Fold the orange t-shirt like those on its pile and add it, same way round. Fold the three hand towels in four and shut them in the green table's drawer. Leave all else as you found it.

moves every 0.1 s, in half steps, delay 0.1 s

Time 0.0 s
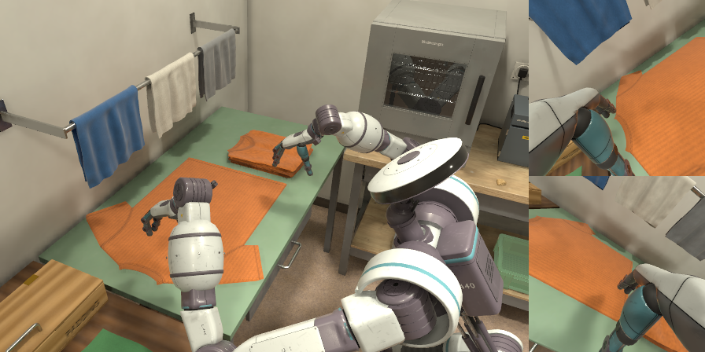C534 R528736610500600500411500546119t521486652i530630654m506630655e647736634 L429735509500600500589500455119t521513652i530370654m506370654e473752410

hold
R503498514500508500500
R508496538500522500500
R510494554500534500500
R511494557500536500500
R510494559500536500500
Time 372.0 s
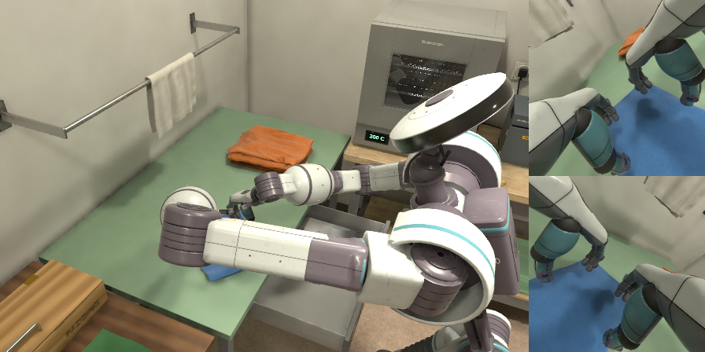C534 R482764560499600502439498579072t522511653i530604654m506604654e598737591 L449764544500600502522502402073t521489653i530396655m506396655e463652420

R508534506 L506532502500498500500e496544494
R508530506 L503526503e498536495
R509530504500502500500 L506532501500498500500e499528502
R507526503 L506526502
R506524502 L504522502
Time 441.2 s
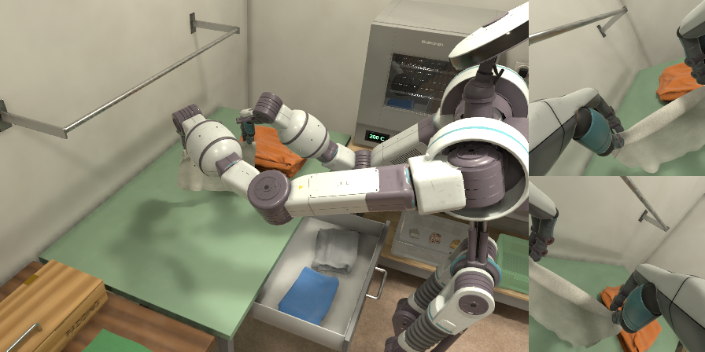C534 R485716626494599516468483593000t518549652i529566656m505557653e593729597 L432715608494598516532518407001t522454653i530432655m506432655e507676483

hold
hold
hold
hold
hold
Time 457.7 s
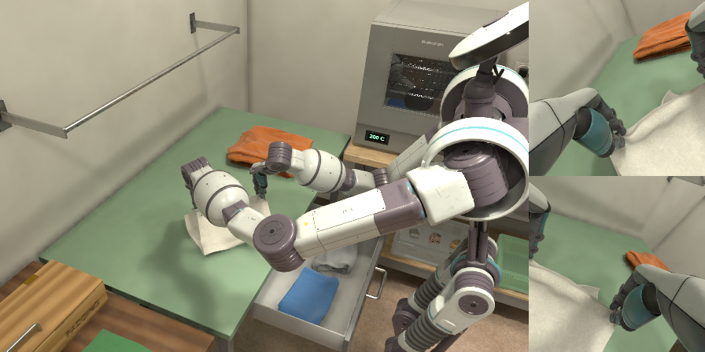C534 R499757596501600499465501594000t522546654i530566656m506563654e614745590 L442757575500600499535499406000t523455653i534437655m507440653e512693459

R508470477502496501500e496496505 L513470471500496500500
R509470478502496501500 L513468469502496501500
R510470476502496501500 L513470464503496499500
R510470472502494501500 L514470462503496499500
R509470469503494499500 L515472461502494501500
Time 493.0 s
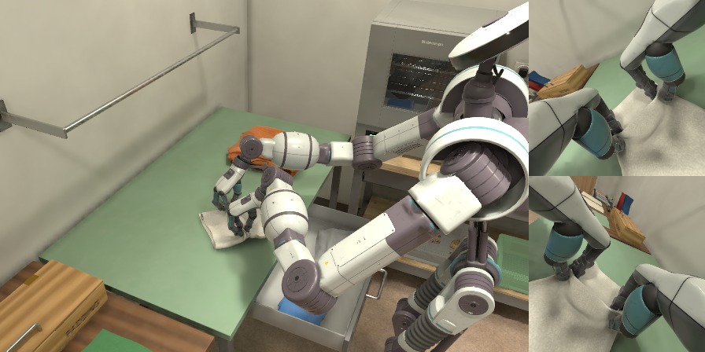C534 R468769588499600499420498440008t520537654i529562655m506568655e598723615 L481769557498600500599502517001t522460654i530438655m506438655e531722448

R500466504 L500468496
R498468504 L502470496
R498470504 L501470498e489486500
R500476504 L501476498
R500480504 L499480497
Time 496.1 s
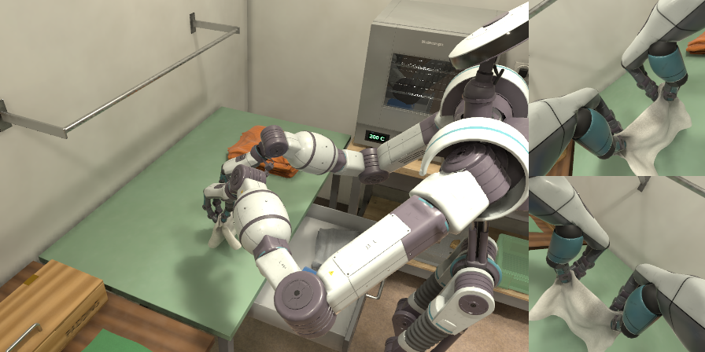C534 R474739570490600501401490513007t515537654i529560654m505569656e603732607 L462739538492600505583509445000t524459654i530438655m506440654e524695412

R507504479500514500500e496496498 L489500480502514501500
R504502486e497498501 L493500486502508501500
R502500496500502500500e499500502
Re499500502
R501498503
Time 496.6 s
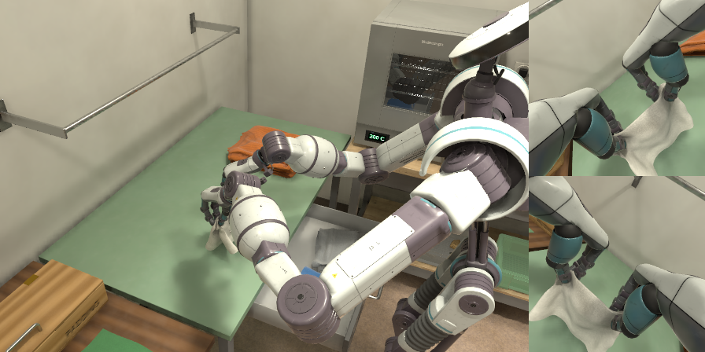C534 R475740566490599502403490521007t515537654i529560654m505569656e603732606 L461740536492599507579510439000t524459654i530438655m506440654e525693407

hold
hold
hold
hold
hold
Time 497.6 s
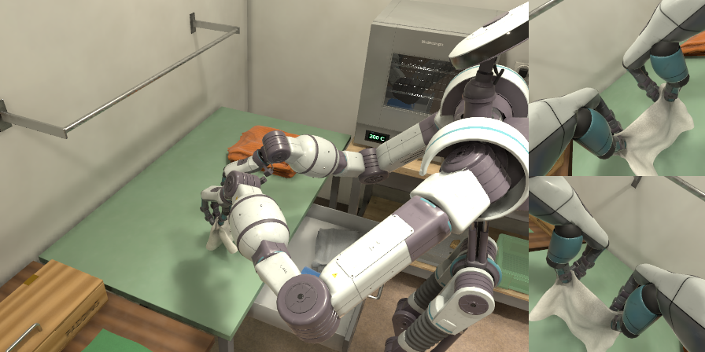C534 R476739566490599502403490521007t515537654i529560654m505569656e603732606 L461740536492599507579510439000t524459654i530438655m506440654e525692407

hold
hold
hold
hold
hold
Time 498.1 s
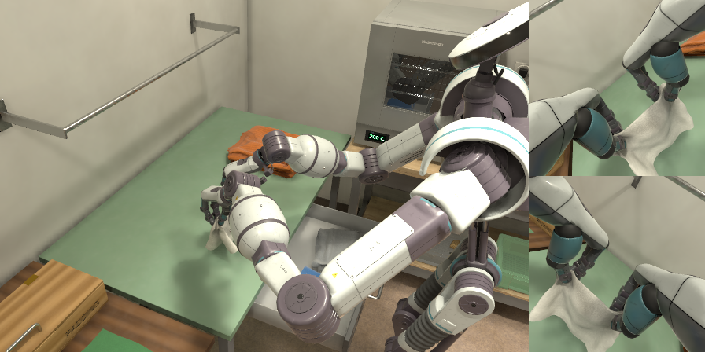C534 R476739566490599502403490521007t515537654i529560654m505569656e603732606 L461740536492599507579510439000t524459654i530438655m506440654e525692407

hold
hold
hold
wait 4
R508506497502500501500 L506506492
R515514491 L513514486499502502500
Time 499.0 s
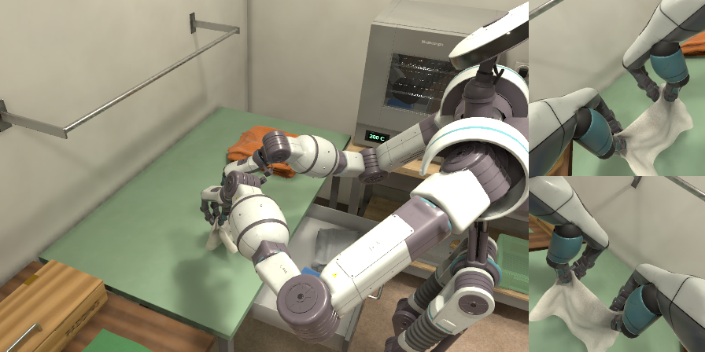C534 R476739566490599502403490521007t515537654i529560654m505569656e603732606 L461740536492599507579510439000t524459654i530438655m506440654e525692407

R523520486501500503500 L519520480501502503500
R526522485 L523520477501500503500
R529526482501500503500 L525522476501500503500
R531524483501498503500 L527524477501500503500
R536528483501498503500 L532528477503500503500
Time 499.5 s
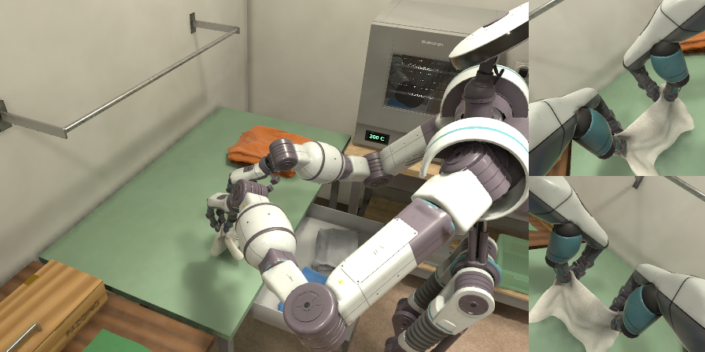C534 R481744562488599503403487521007t515537654i529560654m505569656e608736605 L466744532491599508578512439000t525459654i530438655m506440654e529694402

R538528483500500504500 L534530475503500503500
R540530482500500504500 L537528474502500505500
R540528482502500505500e544518504 L537526474502500505500
R540528482502500505500 L539528475502500505500
R540530482500498504500 L538528477503500503500
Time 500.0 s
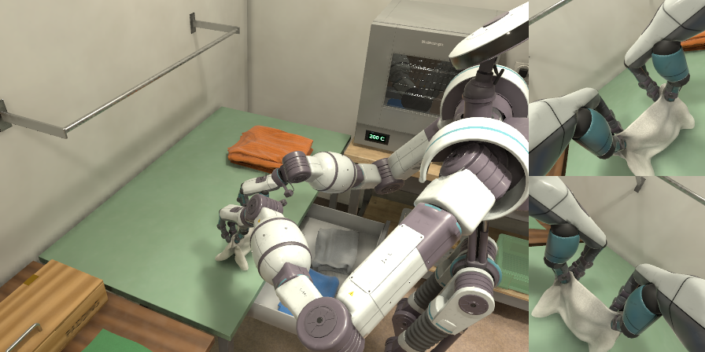C534 R490751557483599503404483521007t515537653i529560654m505569656e619742604 L476752526487599511578517439000t525459654i530438655m506440654e537696394

R539528484501498503500 L535528478503500503500e523498471
R537524485501500503500 L533522479
R534522486501500503500 L530520480501500503500
R533522488501498503500 L529520482501500503500
R531518489501498503500 L524518484501500503500
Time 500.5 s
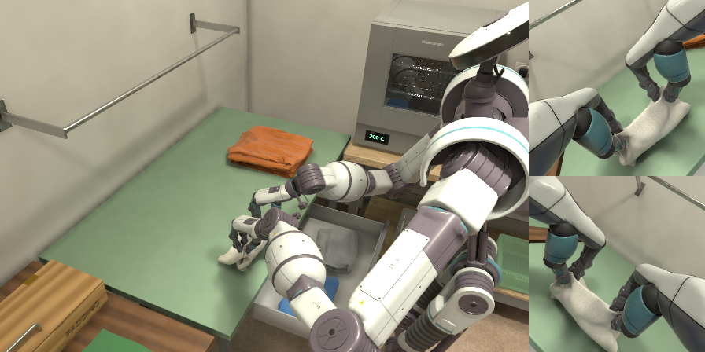C534 R500758553480598504404480521007t515537653i529560654m505569656e629746603 L485758522484598513577520440000t525459654i530438655m506440654e543696387

R525514493501500503500 L521514485501500503500
R514510497
L502502494
hold
Rm502486493
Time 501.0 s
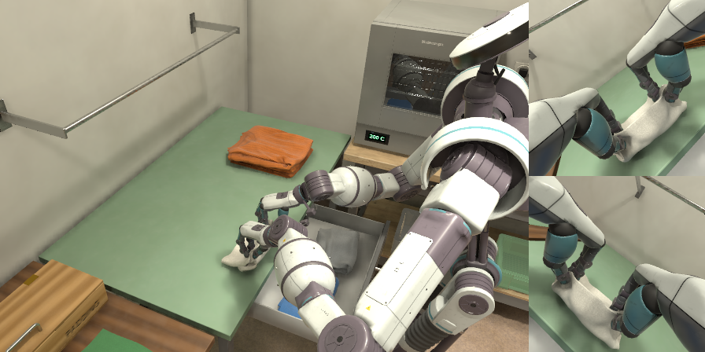C534 R505761550478597504405478521007t515537653i529560654m505569656e635748602 L490761520483597514577522440000t525459654i530438655m506440655e546697384

hold
R502500501 L498500495
R507500499 L503500493499500502500
R513500495 L511500489
R521500492501498503500e515502506 L517500486501500503500
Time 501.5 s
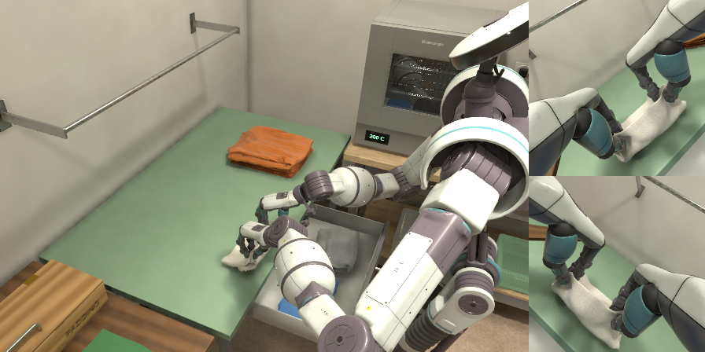C534 R505761550478598504405478521007t515537653i529560654m506569656e635748602 L490761519483597514577522440000t525459654i530438655m506440655e547697384

R524500490 L520498483
R526502489 L522500483
R527502488501500503500 L522500483501500503500
R529506488 L525504482
R529508488 L525506482
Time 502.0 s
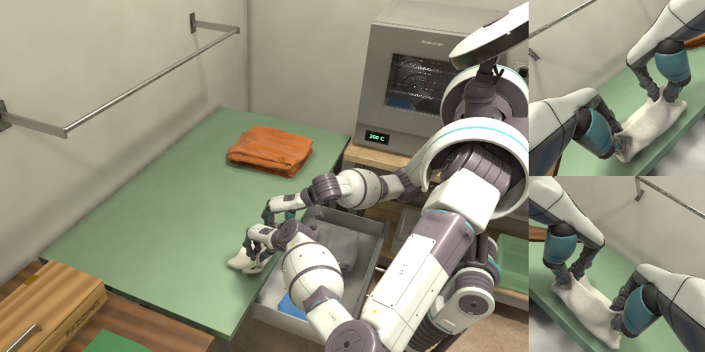C534 R511761547476597505405476521007t515537653i529560654m506569656e639750602 L496761516481597515576524440000t525459654i530438655m506440655e550696380

R526508489 L522508483499500502500
R524510490 L520510484
R520512493502498501500 L517512486
R518512494 L514510488501500503500
hold
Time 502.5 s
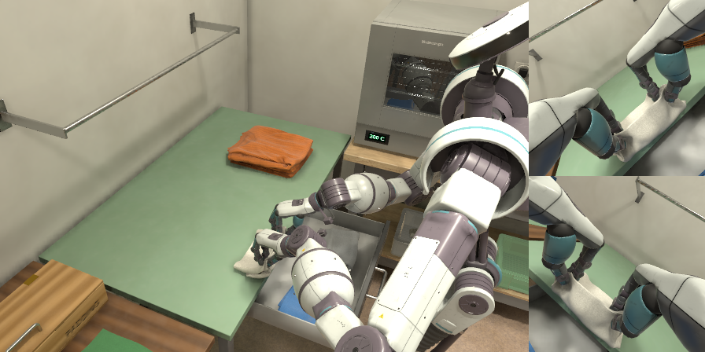C534 R517763544475597505405475520007t515538653i529560654m506569656e645752600 L502763513480597516576525440000t525459654i530438655m506440655e554695376

R504504502500500500500
R501502503e501496509
L497500497
hold
hold
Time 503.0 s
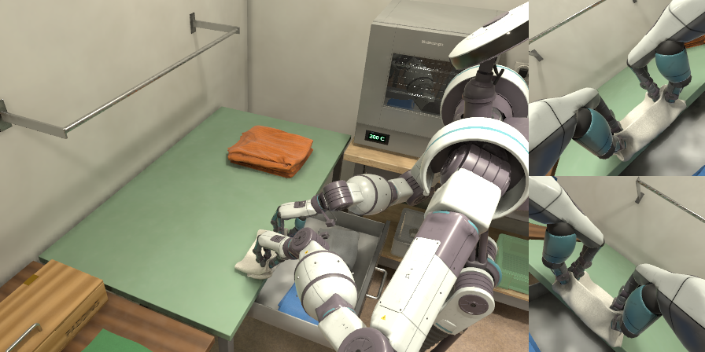C534 R518764543475597505406474521007t515538653i529560654m506569656e646751601 L504764512480597516576526440000t525459654i530438655m506440655e555695375

R506500501501498503500 L503500493501500503500
R512502497502498505500 L508502491502500505500e507492490
R518504494501500507500 L514502488504500506500
R520504493501500507500 L515502489504500506500
R522504494502500510500 L518504488505498509500
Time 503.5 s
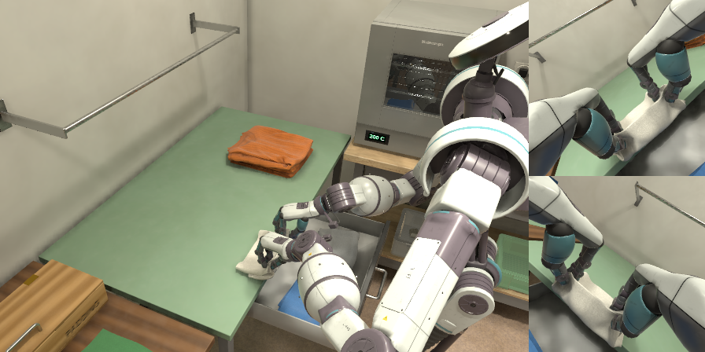C534 R520764543473596506406472520007t515538653i529561654m506569656e649752601 L505764511478596518575528441000t525459654i530438655m506440655e556694374

R523506492502498510500 L519506486505498509500
R525510491502498510500 L520506484505500509500
R523508492502500510500 L519506486505500509500
R523510492503500508500 L519508486506500507500
R520508493503498508500 L516506487506500507500
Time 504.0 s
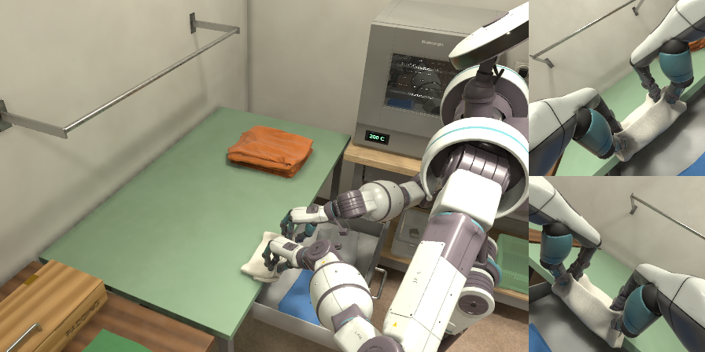C534 R526765540464593507409463520007t515538653i529561654m506569656e658753600 L511766509471593523573537443000t524459654i530437655m506440655e562695370

R518508494503498508500 L514506488504500506500
R515508495501500507500e520498504 L513506490502500505500
Re511498505
L500502496501500503500
R501502503
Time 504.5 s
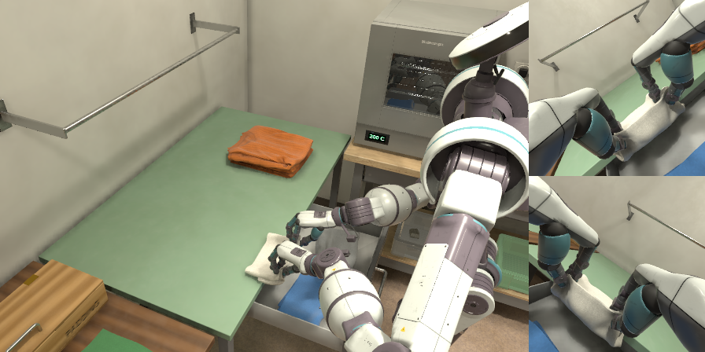C534 R529767538459591508411458520007t515538653i529561654m506569656e664753599 L515767507468591526572541444000t524459654i530437655m506440655e566695368

hold
hold
R506504501 L502502496
R509506499 L505504493
R512508498 L508506492
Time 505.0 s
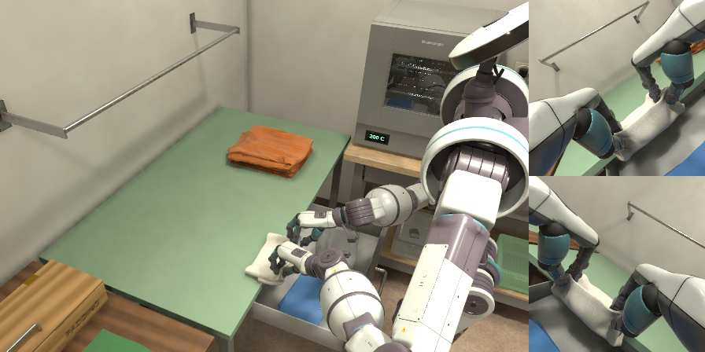C534 R530767538459591508411458520007t515538653i529561654m506569656e664754599 L515767507467591526571542444000t524459654i530437655m506440655e567695368

R512508498 L508506492
R512508497 L508506492
R510506498 L507506494
L502504494
R502504501
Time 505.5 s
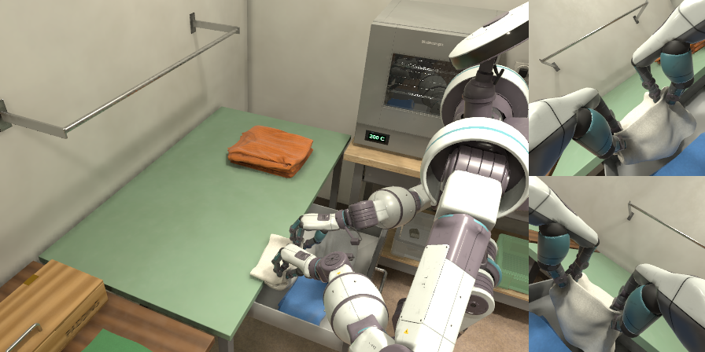C534 R532769537459591508411458520007t515538653i529561654m506569656e667754598 L518769506467591526571542444000t524459654i530437655m506440655e568696367

hold
R502502501
hold
hold
hold
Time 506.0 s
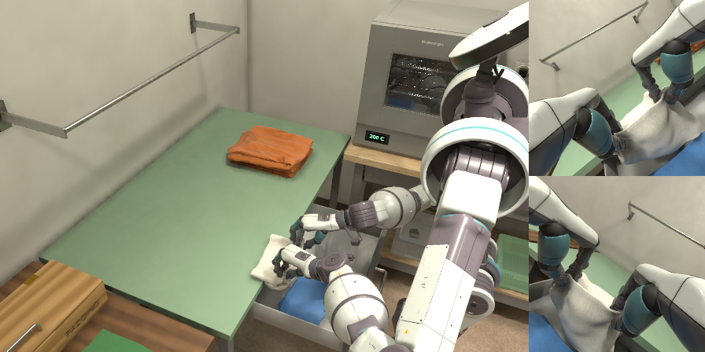C534 R533769537459591508411458520007t515538653i529561654m506569656e667754598 L518769505467591526571542444000t524459654i530437655m506440655e569696367

hold
hold
hold
hold
hold
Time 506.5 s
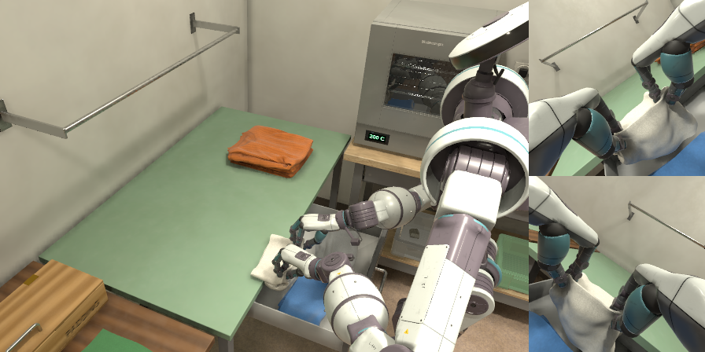C534 R533769537459591508411458520007t515538653i529561654m506569656e667754598 L518769505467591526571542444000t524459654i530437655m506440655e569696367

hold
hold
hold
hold
hold
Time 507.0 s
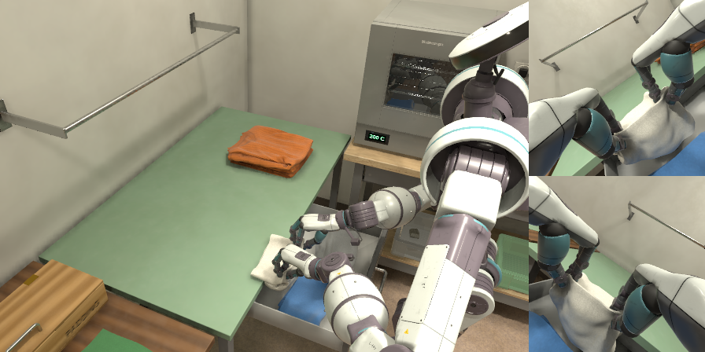C534 R533769537459591508411458520007t515538653i529561654m506569656e667754598 L518769505467591526571542444000t524459654i530437655m506440655e569696367

hold
hold
hold
hold
hold
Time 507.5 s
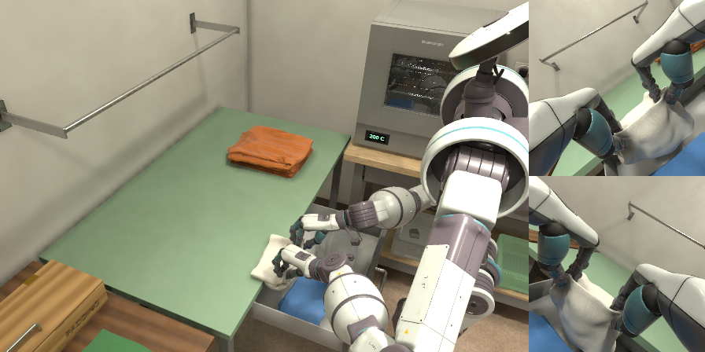C534 R533769537459591508411458520007t515538653i529561654m506569656e667754598 L518769505467591526571542444000t524459654i530437655m506440655e569696367

hold
R504510502 L502508496
R507518499501498498500 L505516493498500499500
R512524497 L508522492
R512524497501500498500 L508522492498500499500
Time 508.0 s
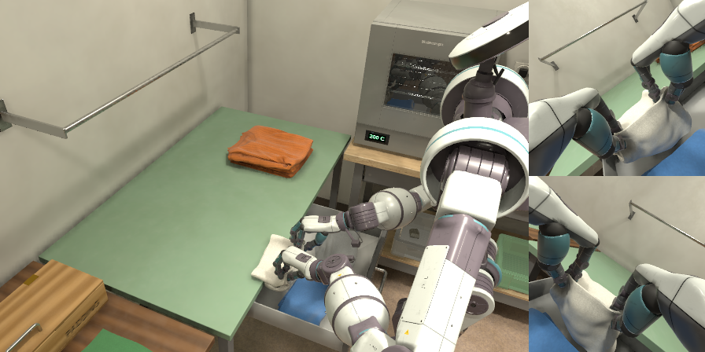C534 R533771536459591508411458519007t516538653i529561654m506569656e668754598 L519771505468591526572541444000t524459654i530437655m506440655e569696367

R514528497 L510524491e502502501
R515530495500498496500 L510526491498500499500
R518532494500498496500e511498505 L513530490497500497500
R518530494500500496500e512498503 L515530489497500497500
R520532493500500496500 L518530488497500497500
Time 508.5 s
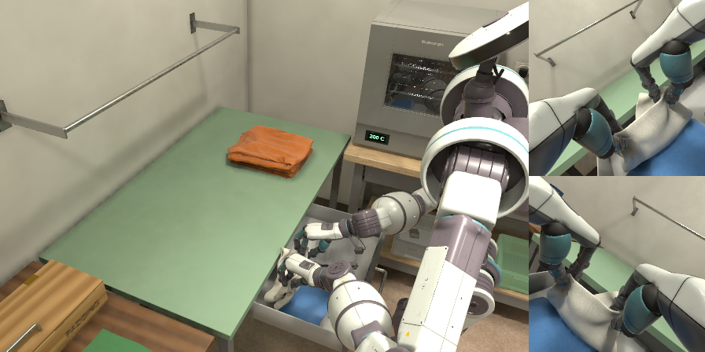C534 R537778534462592508410461520007t516538653i529561654m506569656e671754597 L523779503470592524572539443000t525459654i530437655m506440655e570698367

R523532492499498493500 L519530486495500496500
R525534491499498493500 L521530485493500495500
R524532490499500493500 L521528487493500495500
R526530489499500491500 L521530485494500493500
R526528489499498491500 L523528486494500493500
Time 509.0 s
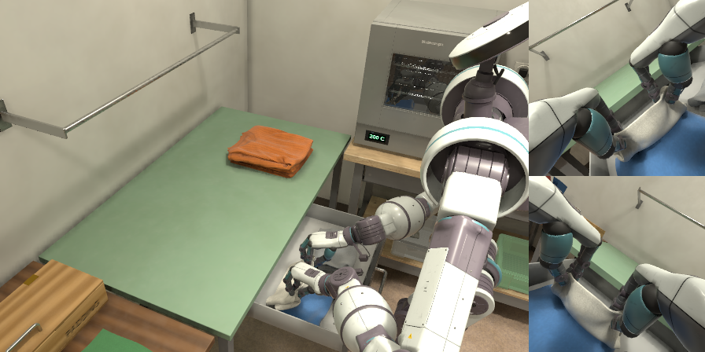C534 R543786532467594507408466520007t516538654i529560654m506569656e676754596 L529786501474594521574533442000t525459654i530437655m506440655e573700367

R526528489498498490500 L524526484494500493500
R528528490498500490500e508500501 L524526484494500493500
R529524488499500491500e509500499 L524524484494500493500
R526522489499498491500 L524520484493500495500
R524518490499498491500 L521516485493500495500
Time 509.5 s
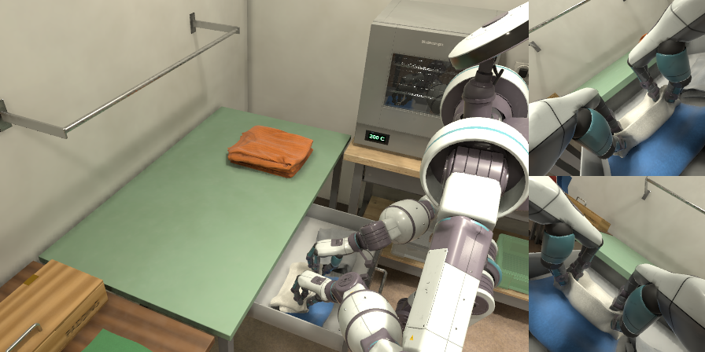C534 R551793528474596505406473521007t516537654i529560654m506569656e679754594 L536793497480597517576526440000t524459654i530438655m506440655e574700367

R525518491499498491500 L521516485494500493500
R525514491499500491500 L521512485494500493500
R524512490499500491500 L519510486493500495500
R521510492499500491500 L516510487495500496500
R518508494499498493500 L515508489495500496500
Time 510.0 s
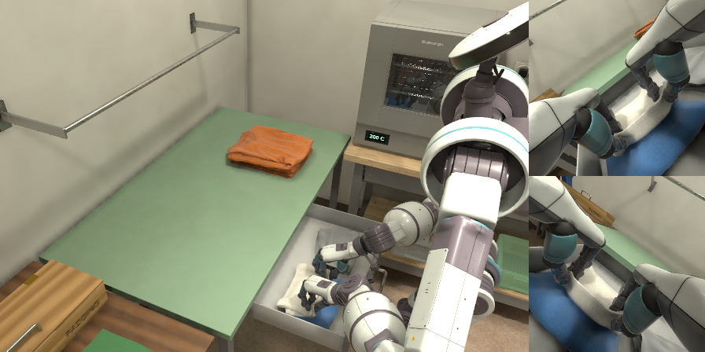C534 R557796525481598504404480521007t516537654i529560654m506568656e681755592 L542796494485598512577520439000t524459654i530438655m506440654e575700366

R512506498 L508504491
L502502494
hold
hold
R504502502500500496500i499482492m500487494 L498502495497500497500i499520491
R506500501499500493500t507525492i500493496m500494496 L500500496495500496500t499478492i499510495m500500497
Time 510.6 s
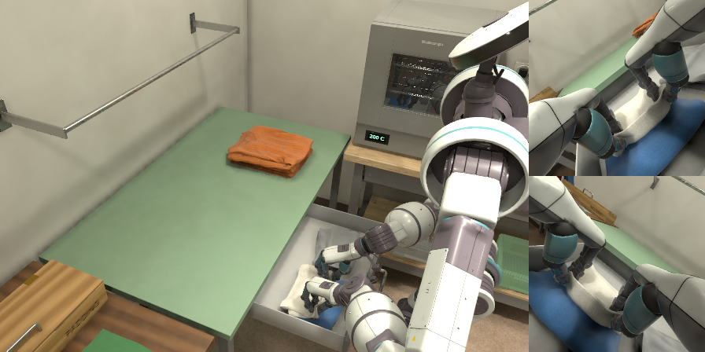C534 R558797525482598503404482521007t516537654i529560654m506568656e682755592 L544797493486598511577518439000t524459654i530438655m506440654e575700366

R506500501499498491500t506506497i500511500m500508498 L502498494493500495500t498497497i500491500m499486500
R507500499499498491500t505494499i500522501m500514499 L505500493494500493500t497511499i501481500m500481500
R510500498499500491500t505490500i499522500m500516499 L508498492494500493500t497515500i501479500m500478500
R512498497499500491500t503489501i499519499m500514500 L509498493496500494500t498516501i501480498m500483500
R514498493499498493500t501494501i500509499m500507500e495500502 L513498495496500494500t499506501i500487498m500492501
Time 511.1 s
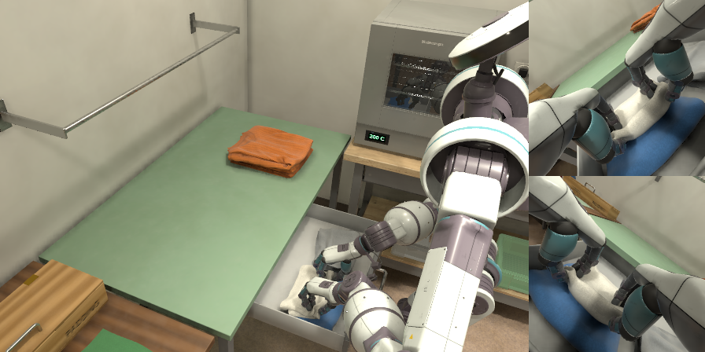C534 R561796524489599502403488521028t521533653i530581655m506582654e681755591 L545797492491599507578511438025t522466653i530420655m506421654e574698366

R514500493499500493500t500499500i500501500m500501500e497500503 L514500493495500496500t500501500i500497499
R517502492497500492500 L517500492493500495500i500503501m500501500
R517500490497500492500 L518498493494500493500e491492501
R517498492499500493500 L518498493496500494500i500503501e491492501
R515496491499500493500m500499500 L517498492496500494500
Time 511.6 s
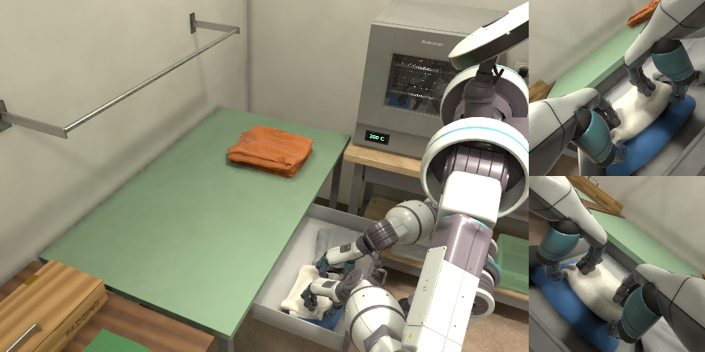C534 R564796522495600501402495521039t522528653i530588655m506588654e681755591 L549796490495600503578506438039t521471653i530411654m506413655e572697366

R516494494 L516496494
R513490495 L511488494
R510480496 L509478495i500501499
R506468496 L505468498
R500454500 L500456500
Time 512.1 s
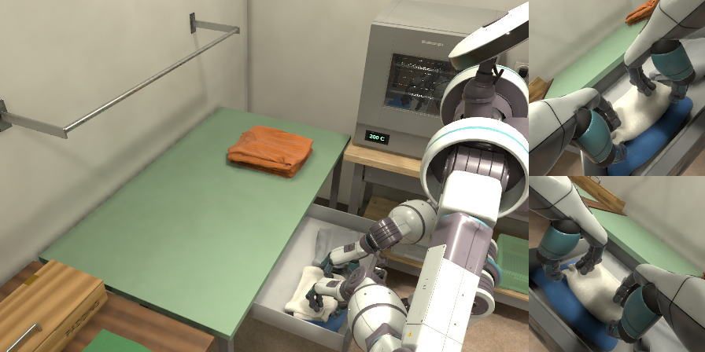C534 R569794520498600500402498521038t522529653i530587655m506587654e683755590 L553794488499600501579502438038t521471653i530413655m506413654e572694364

R494444504e479502498 L494444504
R484432506e466504499 L486432507
R476426510e457506495 L476426511
R468424515e447508493 L468424515
R461426520 L460426518
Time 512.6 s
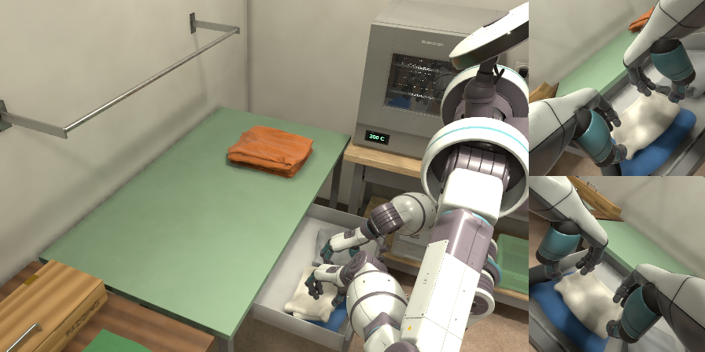C534 R566778521498600500402498521038t522529653i530587655m506587654e677756589 L551778490499600501579502438038t521471653i530413654m506413654e568687362

R456434521 L456434521
R459446520 L459446520
R469462513 L468464515
R478478510 L479478508
R490490504 L491490505
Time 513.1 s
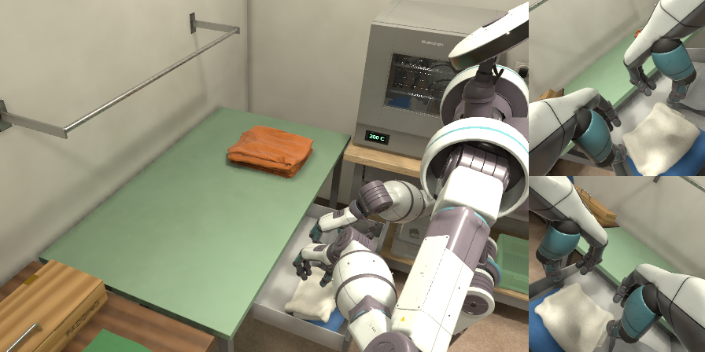C534 R556762526498600500402498521038t522529653i530587655m506587654e663757587 L541762494499600501579501438038t521471653i530413654m506413654e562682364

hold
hold
L500500500
hold
B494500500
B483500500
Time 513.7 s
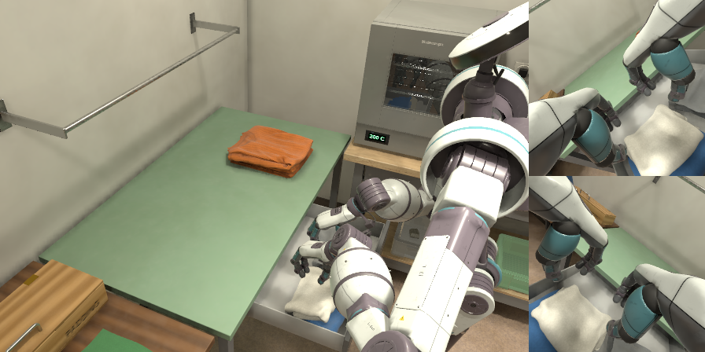C534 R554761527498600500402498521038t522529653i530587655m506587654e661758587 L540761495499600501579502438038t521471653i530413654m506413654e561682364

B471500500
B459500500
B449500500
B442500500
B437500500
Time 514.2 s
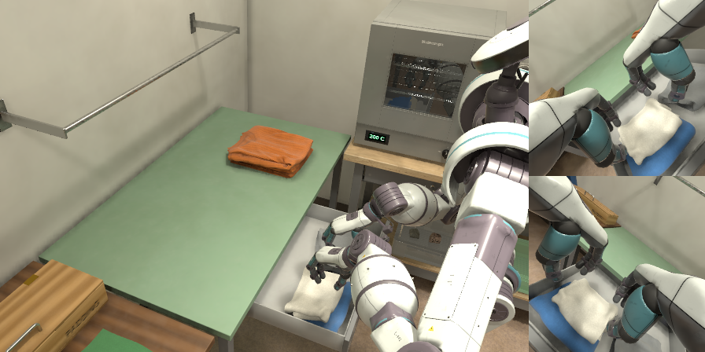C534 R569761520499600500402499521038t522529653i530587655m506587654e676758580 L554761488499600501579501438038t521471653i530413654m506413654e577682357

B435500501
B434500501
B436500500
B440500500
B446500500
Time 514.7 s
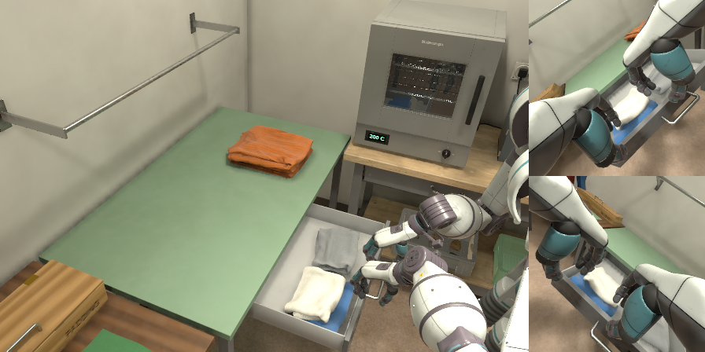C534 R601761505498600500402498521038t522529653i530587655m506587654e707758565 L586761473499600501579502438038t521471653i530413654m506413654e608682343

B455500500
B465500500
B476500500
B488500500
hold
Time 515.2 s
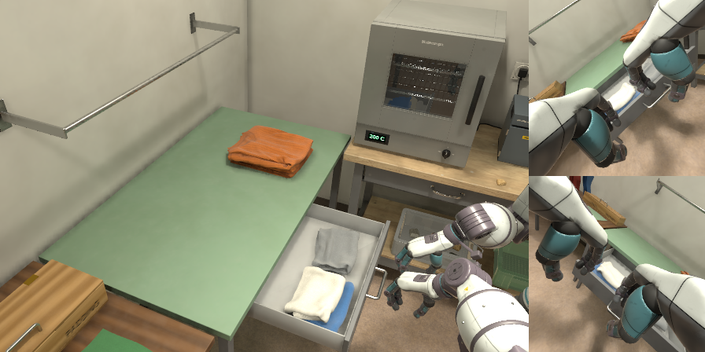C534 R622760496498600500402498521038t522529653i530587655m506587654e728758556 L607760464498600501579502438038t521471653i530413654m506413654e628682333

hold
hold
L500500500
hold
hold
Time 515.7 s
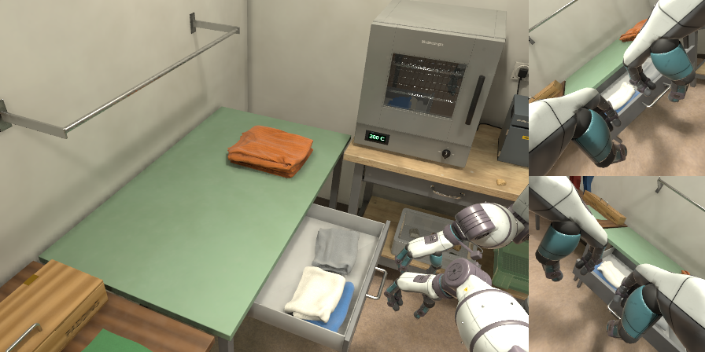C534 R621761496498600500402499521038t522529653i530587655m506587654e728757556 L606761464499600501579501438038t521471653i530413654m506413654e629682333

hold
hold
R502506510500502504500t499502500i500497500m500498500
R506512522502502510500t499504500i500494500m500496500
R511522535505504515500t500504500m500496500
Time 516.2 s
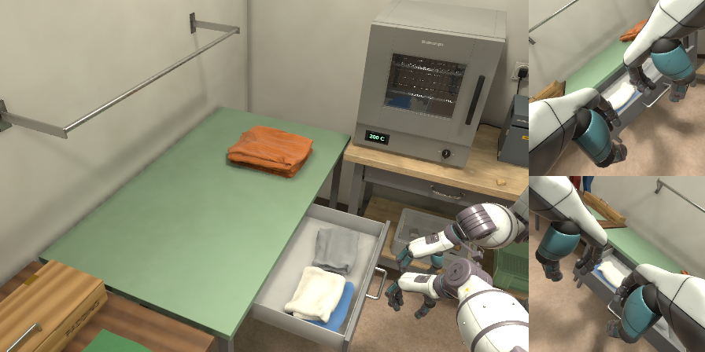C534 R622761496498600500402498521038t522529653i530587655m506587654e730757557 L607761464499600501579502438038t521471653i530413654m506413654e629682333

R514526545507506520500t500504500i500494500m500496500
R517534553507508525500t500504500i500494500m500496500
R517536557507508529500i500494500m500496500e588468559
R516538559509508530500t500504500i500494500m500496500
R515538561509508530500t500504500i500494500m500496500
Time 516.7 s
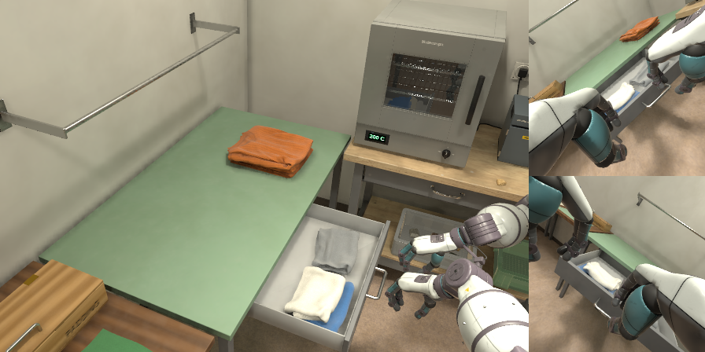C534 R624767507481598505405481526024t521535653i529578655m506581654e748752568 L607761464499600501579502438038t521471653i530413654m506413654e629682333

R516540559507508529500t500504500i500494500m500496500
R516542559509508530500t500504500i500494499m500496500e572466530
R511546557510508528500t500504500i500494499m500495500
R505550554510508528500t500504500i500495500m500495500
R501554553512508529500t500504500m500495500
